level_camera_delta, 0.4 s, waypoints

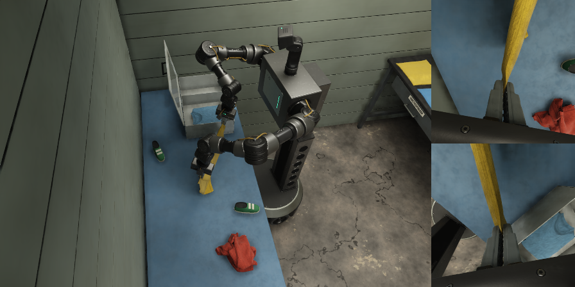R 53 1480 1276, -12 99 4, -94 -12 32, 4. L -73 1481 906, -11 99 4, 94 12 -32, 4. Base. Camera 1772, 0 80 60, 100 0 0

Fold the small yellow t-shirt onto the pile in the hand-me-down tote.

R472531510502501506497 L472530510502500508496 B500500500
